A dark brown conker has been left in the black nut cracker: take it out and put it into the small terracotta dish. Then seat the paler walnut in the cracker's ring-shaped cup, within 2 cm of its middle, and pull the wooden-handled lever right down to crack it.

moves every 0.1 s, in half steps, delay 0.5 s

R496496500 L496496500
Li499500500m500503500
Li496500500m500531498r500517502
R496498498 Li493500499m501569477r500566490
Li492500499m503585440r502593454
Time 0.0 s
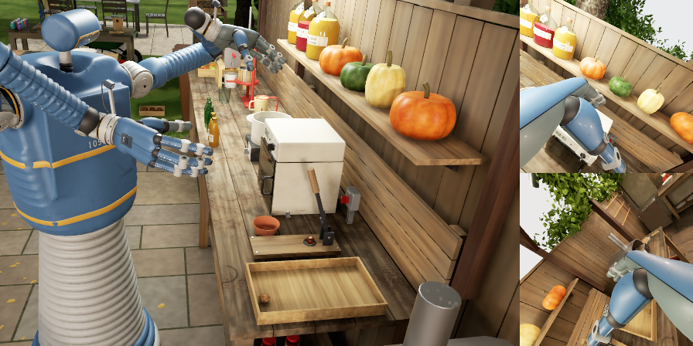C526 R463625554589515542541510409154t526483696i537667699m507668700r478668694e325549506 L513595684562557446436498423154t526517696i537333699m507332700r478331694e450606789

Li494499499m503560433r504577417
Lm503525454r504534428
Li499500500
Lm500501490r500500489
Lt500499500i500501500m500500493
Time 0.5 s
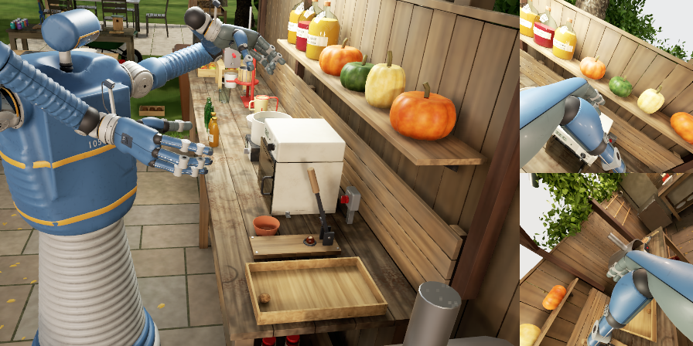C526 R463625554589515542541510409154t526483696i537667699m507668700r478668694e325549506 L513595684562557446436497423122t526517696i530333698m508405672r478401680e450606789

L497506492504504500500t500491502i499509503r500500499
L498520480512508499500t500486502i499514502
L503542464522514500500t500486501i500518501e515502489
L506560447530520499500i500512500e522500480
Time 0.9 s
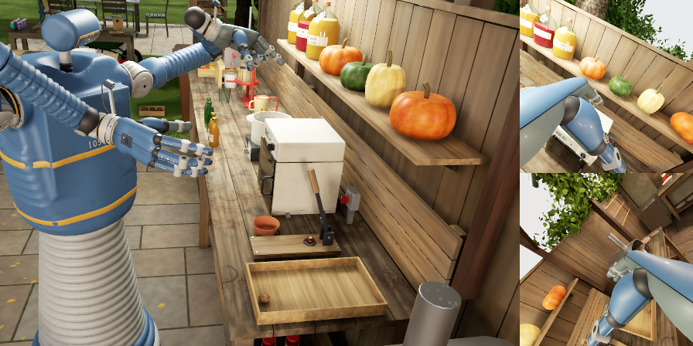C526 R463625554589515542541510409154t526483696i537667699m507668700r478668694e325549506 L513595684562557446436497423110t526518696i527333697m511430625r482435608e450606789

L509574437536524501500i500511500
L508582433538526501500t500500498i500513500
L508582433538528501500t500497498i500512500
L506582433538528501500t500490500i500512500
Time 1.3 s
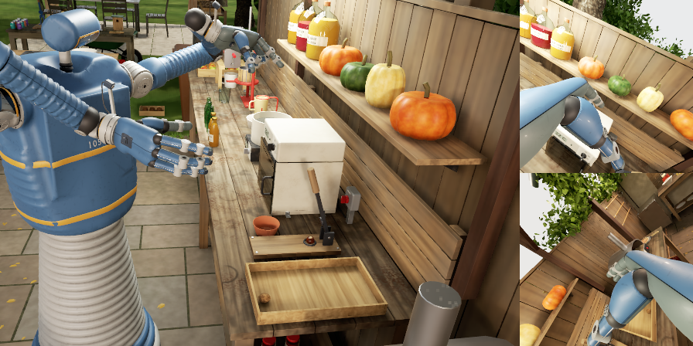C526 R463625554589515542541510409154t526483696i537667699m507668700r478668694e325549506 L514599682560560447433502426091t526506698i526349700m511430620r482435607e451606789

L506582433538528501500t500488500i500512500
L506582431538528501500t500489500i500512500
L506582431538528501500t500489500i500512500
L508582431538528501500t500489500i501510500
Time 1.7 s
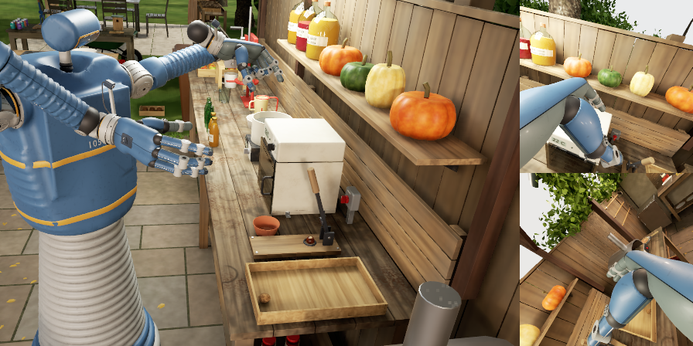C526 R463625554589515542541510409154t526483696i537667699m507668700r478668694e325549506 L516613671553571454423517438077t527500698i527364700m511430620r482435607e455604785

L508582431538528501500t500489500i500505500
L508582431536528501500t500489500i500504500
L508582431536528501500t500489500
L508584431538528501500t500489500
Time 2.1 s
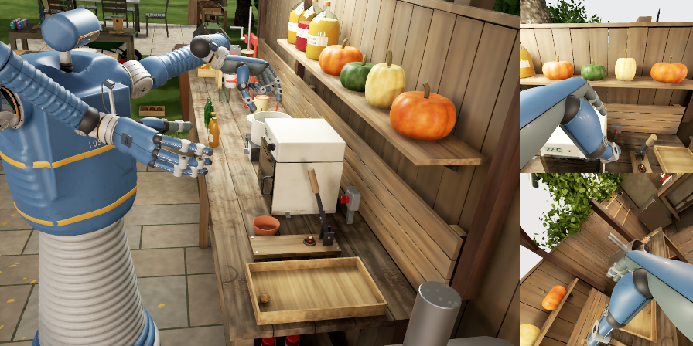C526 R463625554589515542541510409154t526483696i537667699m507668700r478668694e325549506 L517629660545582464414529457055t527486698i527379700m511430620r482435607e460598778

L508584431538528501500t500494499i501508499m500500498r500500498
L510582431538528501500t500496500i500501500m500499500r499500500
L512582433536528501500r500500501
L516582434536528499500m500500501r500500501
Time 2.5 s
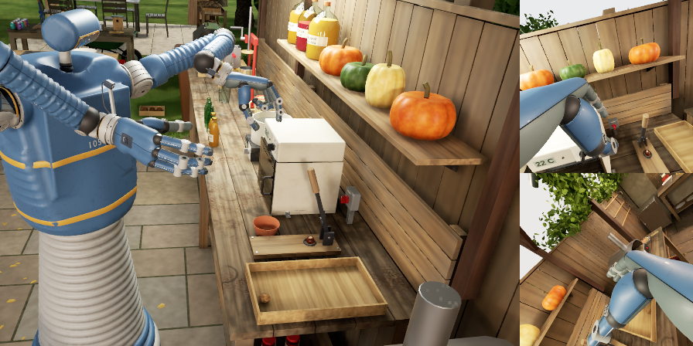C526 R463625554589515542541510409154t526483696i537667699m507668700r478668694e325549506 L519644649540589477409535479038t527472698i527385700m511430620r482435607e466590767

L520582434536528499500
L522582434536528499500
L524582434538528501500
L529582435538528501500e533504389
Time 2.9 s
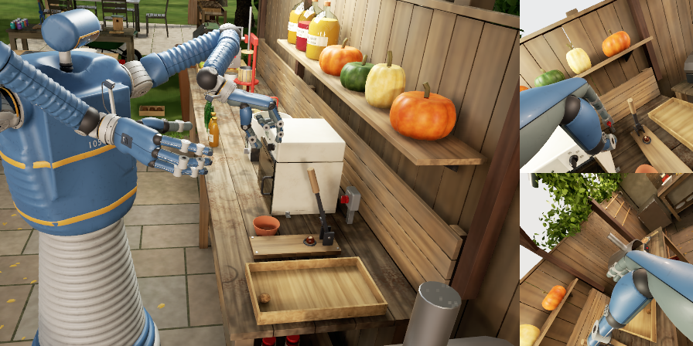C526 R463625554589515542541510409154t526483696i537667699m507668700r478668694e325549506 L521660638536593493407536503030t527465698i528387700m511430619r481435606e473583751

L531580437536528499500e529510389
L535580439536528499500e525514391
L537580441536530499500e521518390
L539580440536530499500
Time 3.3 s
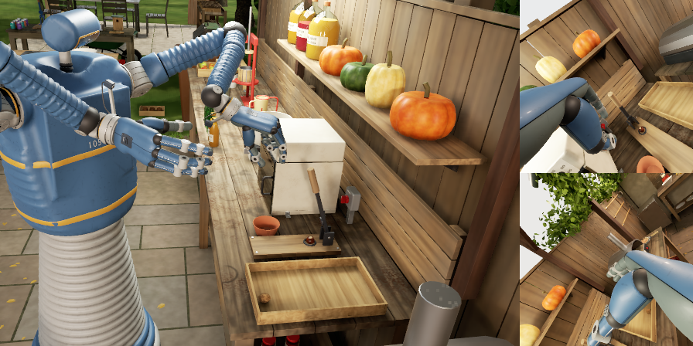C526 R463625554589515542541510409154t526483696i537667699m507668700r478668694e325549506 L525675628536593509409533526030t527464698i527387700m511430620r482435607e479578732

L541580442534528499500
L543580442534528499500
L547580444534528499500e511544391
L550582446536530499500e507550393
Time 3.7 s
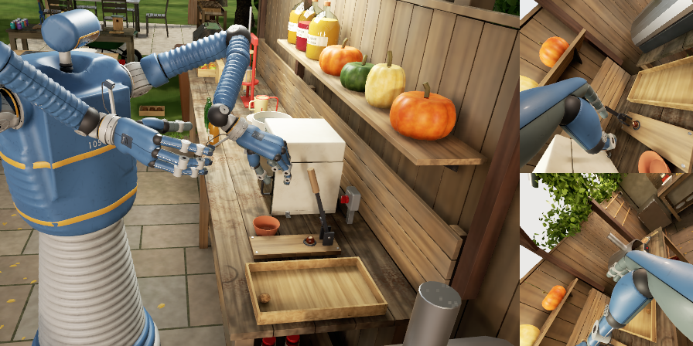C526 R463625554589515542541510409154t526483696i537667699m507668700r478668694e325549506 L531690618538589526414523547030t527464698i527387700m511430620r482435607e483579712

L556588455534528497500e508564403
L562596469530528497500
L566596492524522498500
L565592514514516497500
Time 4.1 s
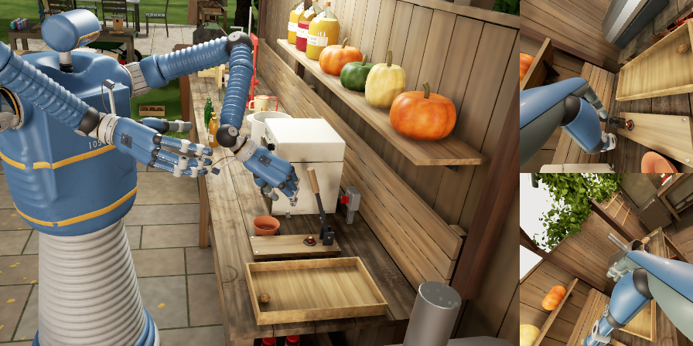C526 R463625554589515542541510409154t526483696i537667699m507668700r478668694e325548506 L539704609541582540423508563030t527464698i527387700m511430620r482435607e485584693

L557574529506510497500
L543556534e515554509
L528532528e513542517
Le509528513
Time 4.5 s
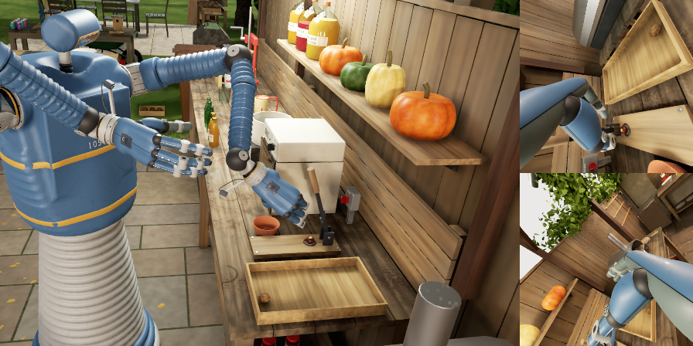C526 R463625554589515542541510409154t526483696i537667699m507668700r478668694e325548506 L550721603547573550433493574030t527464698i527387700m511430620r482435607e485594677

hold
hold
hold
hold
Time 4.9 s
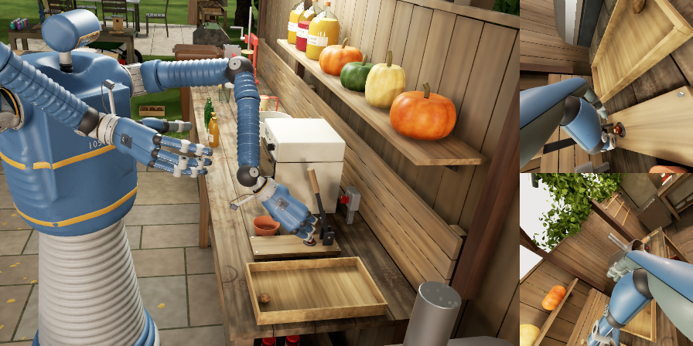C526 R463625554589515542541510409154t526483696i537667699m507668700r478668694e325548506 L558733607549571551436490576030t527464698i527387700m511430620r482435607e487602676

hold
L498494502
L498492502
hold
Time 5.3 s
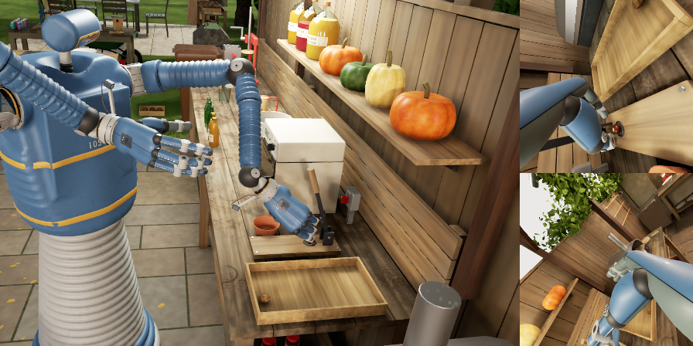C526 R463625554589515542541510409154t526483696i537667699m507668700r478668694e325548506 L559733608550571550436491577030t527464698i527387700m511430620r482435607e488603678

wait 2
L507506509t500497500i500503500
L517518517t500495499i500504499m500500499r500500499
L528532528500500498500t500497500i500502500m499500500r500501500
L535540531500502498500t500495499i500505499m500500499r500500499
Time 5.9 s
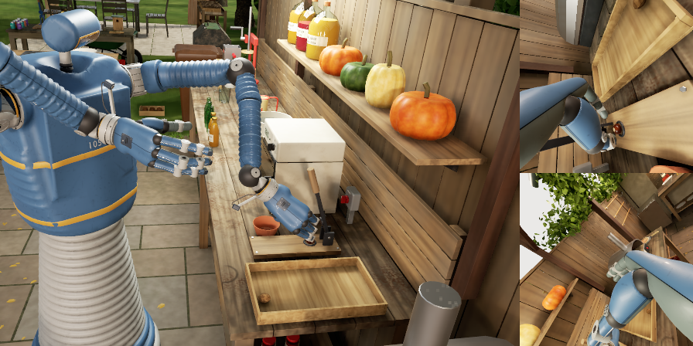C526 R463625554589515542541510409154t526483696i537667699m507668700r478668694e325548506 L559732608550571550436491577030t527464698i527387700m511430620r482435607e488602678

L528540528t500501500i500499500m500500501r500500501
L520536520t500501500i500499500
L507528509
L501522506
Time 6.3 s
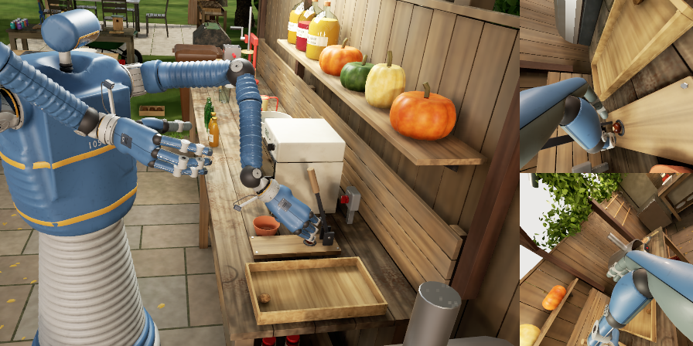C526 R463625554589515542541510409154t526483696i537667699m507668700r478668694e325548506 L562735610550571550436491577025t527461698i528390699m511430619r482436606e488605679

L496512500
L496504500
hold
Li500499501
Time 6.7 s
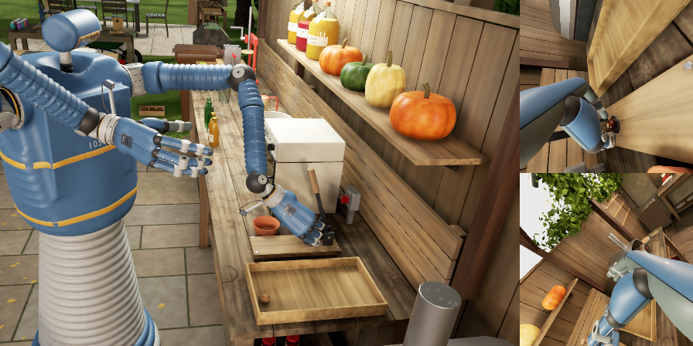C526 R463625554589515542541510409154t526483696i537667699m507668700r478668694e325548506 L566742614551570550437491577025t527460698i528389699m511430620r482436607e489608679

hold
Lt500497501i500502501
Lt500496500i501504500
Lt500495500i501505500
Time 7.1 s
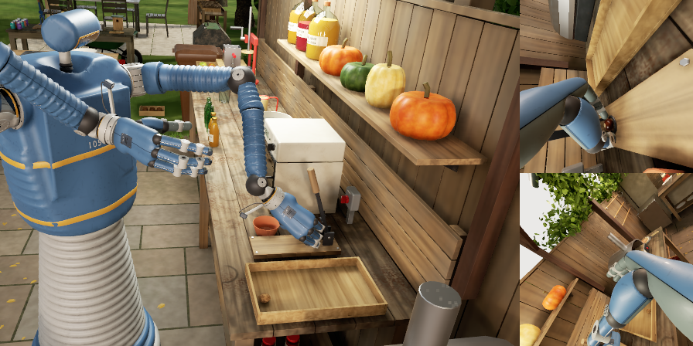C526 R463625554589515542541510409154t526483696i537667699m507668700r478668694e325548506 L566744614552570549437492577024t527461698i528390699m511430620r482436607e489611679

Lt500495500i501506500
Lt500496500i501506500
Lt500496500i501507500
Lt499496500i501508500
Lt500496500i501505499
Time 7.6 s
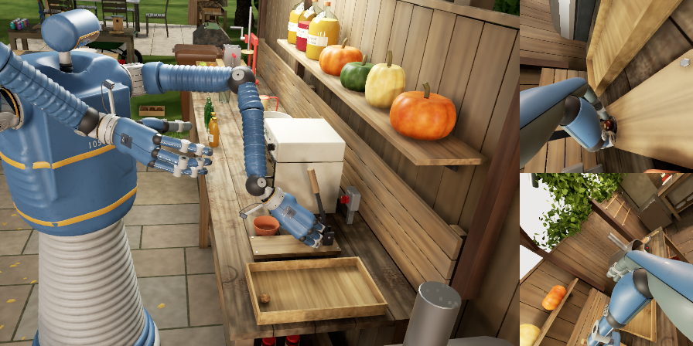C526 R463625554589515542541510409154t526483696i537667699m507668700r478668694e325549506 L566744614552570549437493577020t527457698i528392700m511430620r482436607e489611679

Lt500497499i501508498m500500499r500500499
Lt501487496i503518495m500500496r500500496
Lt502477493i504527492m500501495r500500495
Lt503474492i505530490m500501495r500500495
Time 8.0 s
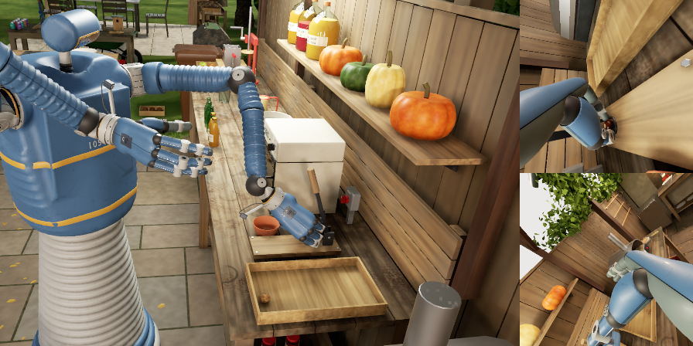C526 R463625554589515542541510409154t526483696i537667699m507668700r478668694e325549506 L567743613552570549437493577013t527452698i528396701m511430620r482436607e489611679

Lt503474492i505530490m500500495r500500495
Lt504474492m500500495r500500495
Lm500500495r500499495
Lm500500495r500499496
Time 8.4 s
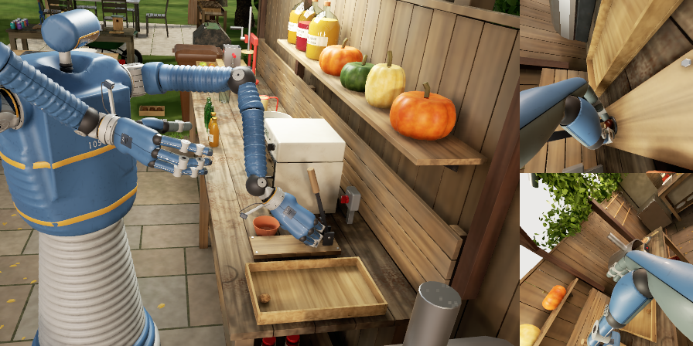C526 R463625554589515542541510409154t526483696i537667699m507668700r478668694e325548506 L567744613552570549437493577010t526450697i528399700m511430616r482435603e489611679

Lm500500495r500499496
Lm500500495r500499496
L494502504m500499496
L492492505m500499497r500498497
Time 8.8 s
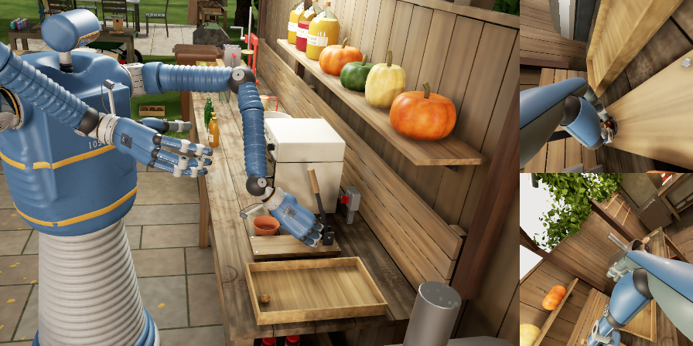C526 R463625554589515542541510409154t526483696i537667699m507668700r478668694e325548506 L567744613552570549437493577009t526450697i528399700m511430610r482435597e489611679

L488478501m500498497
L473456488e496478494
L456436476498500502500e494466497
L429422488493500507500t504476493i504524492r500499499e496448524
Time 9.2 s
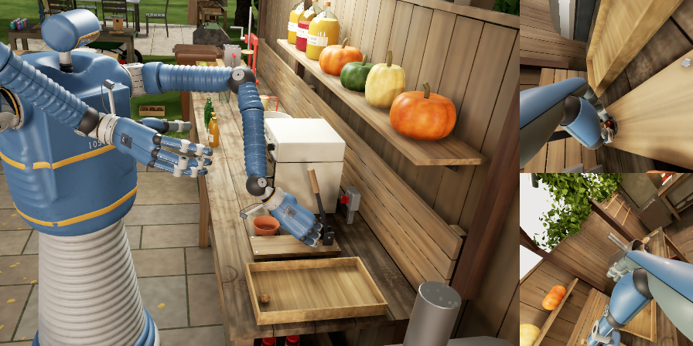C526 R463625554589515542541510409154t526483696i537667699m507668700r478668694e325548506 L567744613552570549437493577009t526450697i528399700m511430604r481434592e489611679

L411422516487500513500t504473492i504527491e498436564
L402430553482502520500r500499500e499434610
L400446579478502524500e498448643
L400468595476502528500t504473491e496472661
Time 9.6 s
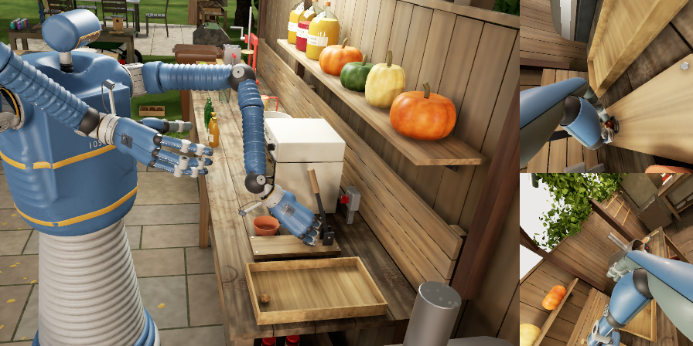C526 R463625554589515542541510409154t526483696i537667699m507668700r478668694e325548506 L563738612551571548437492578010t526450698i529401700m511428601r481432590e489606680

L400488597476502528500e490494667
L403510591476502528500e486514660
L411526582478502528500e482530642
L427532566484500523500e485536606
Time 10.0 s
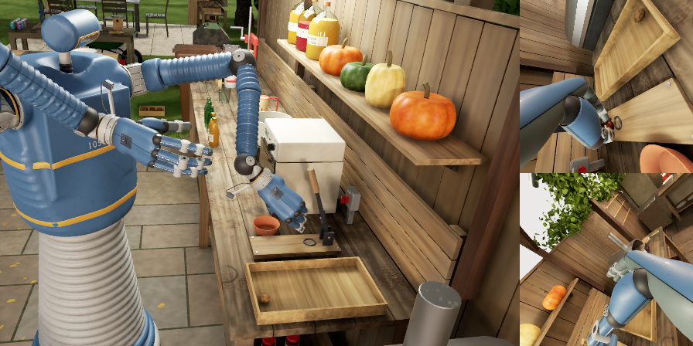C526 R463625554589515543542510410154t526483696i537667699m507668700r478668694e325549506 L547727617546579540440496580010t527450698i529401700m511428601r481431590e489595698

L448530547489500517500e490534567
L470520525495500510500e496520526
Le500506502
Lt504476492i504524492
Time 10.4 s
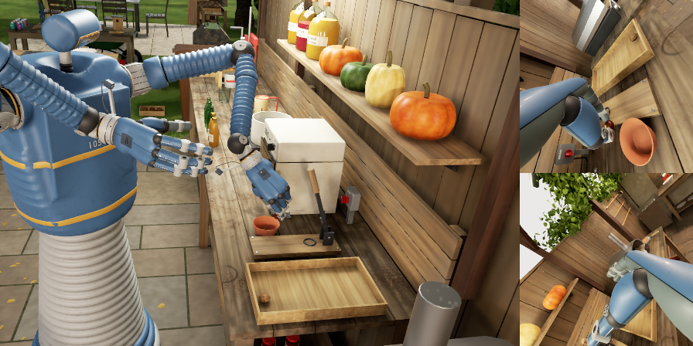C526 R463625554589515543542510410154t526483696i537667699m507668700r478668694e325549506 L531728632534590525442499582010t527450698i529401700m511428601r481431590e486596728

L496496500t504477493i504523493
Lt503483495i502517495m500499499r500499499
Lt502488497i501512497
Lr500500499
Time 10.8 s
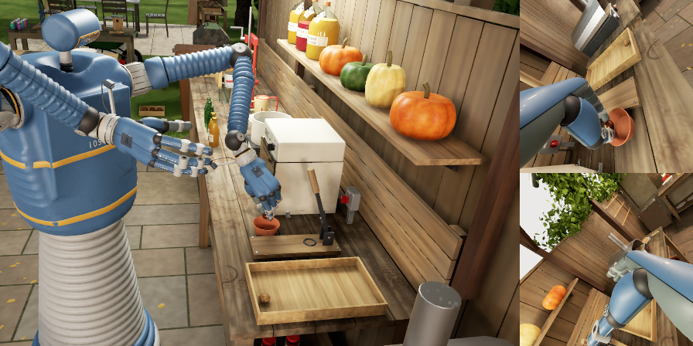C526 R463625554589515542541510409154t526483696i537667699m507668700r478668694e325549506 L524733637528594520443500582010t527450698i529401700m511428601r481431590e484601739

Lr500501500
L496498498
hold
hold
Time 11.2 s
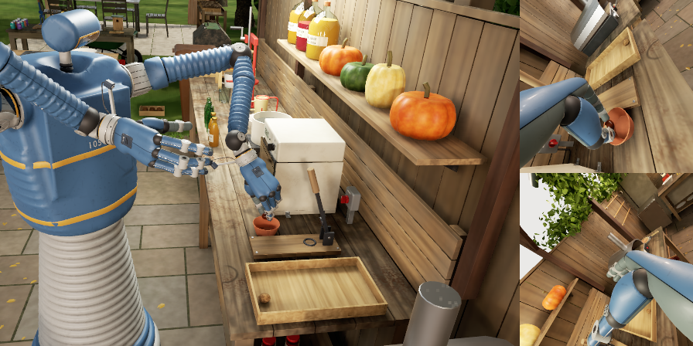C526 R463625554589515542541510409154t526483696i537667699m507668700r478668694e325549506 L524733638527594520442499582011t528450698i529400700m511427600r481430589e484600739

hold
L496512498498498498500
L498530496
L497544494t502486496i502514496m500501501r500500501
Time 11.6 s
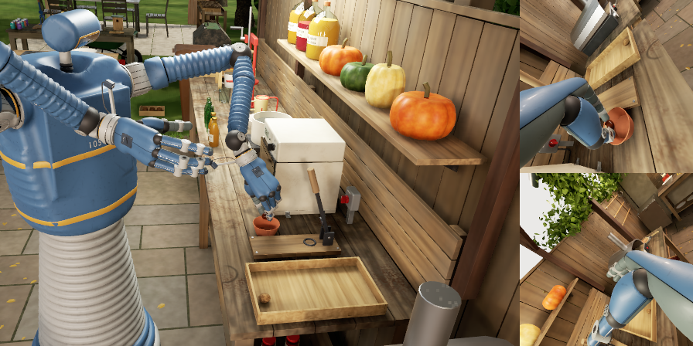C526 R463625554589515542541510409154t526483696i537667699m507668700r478668694e325549506 L524733638527594521442499582011t528450698i528400700m511427600r481431589e484600738

L497546494t502484495i503516495
L496536496t502481495i503519494
L496528500t502478493i503522493
L496514500t502475492i503524492
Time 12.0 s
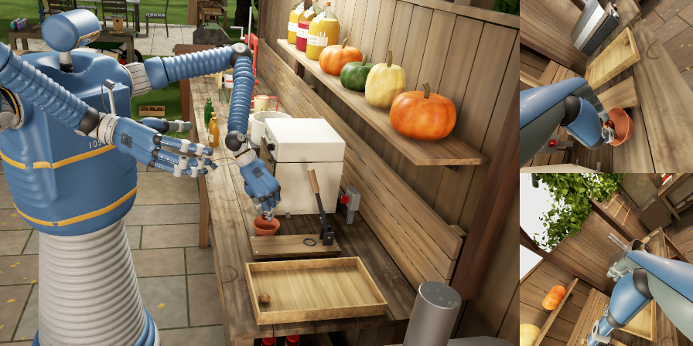C526 R463625554589515542541510409154t526483696i537667699m507668700r478668694e325549506 L524735637527594520442499581011t528450698i529400700m511427600r481431589e485602738

Lt502481495i503518495m500500499r500500499
Lt501488497i502512497
hold
hold
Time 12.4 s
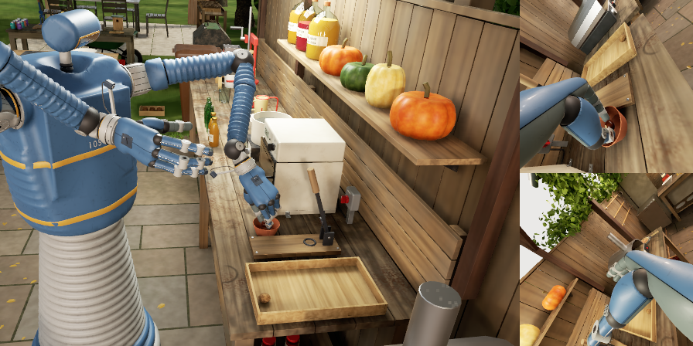C526 R463625554589515542541510409154t526483696i537667699m507668700r478668694e325549506 L524742636527594520442499581010t528450698i529401700m511428601r481431590e487605734

Lt501494499i501506499
L498494500t500499500i500501500
Lt500501500i500499500
L496492500t500503500i500498500
L496492500t500504499i499497499
L496488500t500505500i499494500m500500503r500502504
